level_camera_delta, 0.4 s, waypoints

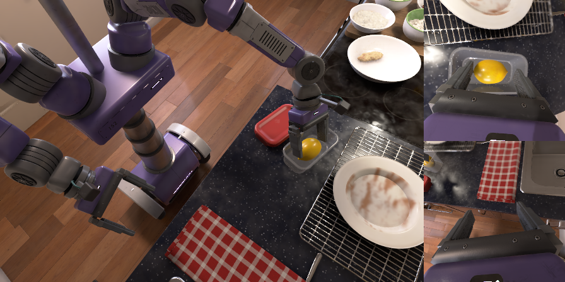R -217 544 136, 65 73 -21, -33 1 -95, 94. L 225 624 326, 18 86 -48, -83 -13 -55, 89. Camera 685, -8 87 49, 100 9 0

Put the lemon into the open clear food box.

R500500500 L492432524500501500504
